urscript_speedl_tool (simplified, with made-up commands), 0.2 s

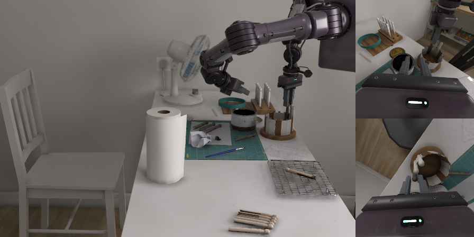R 469 559 1963, -2 100 1, -74 -1 -67, 21. L 273 499 1926, 69 48 54, 61 1 -79, 26. Base. Camera 687, 0 31 95, 100 0 0

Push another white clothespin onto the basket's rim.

right: speedl(in_tool([-0.048, -0.039, -0.101, -0.01, -0.01, -0.05]), a=5)
right: rq_move(207)
left: speedl(in_tool([0.000, 0.000, 0.000, 0.00, 0.00, 0.00]), a=5)
left: rq_move(195)
set_base([0.000, 0.000, 0.00])
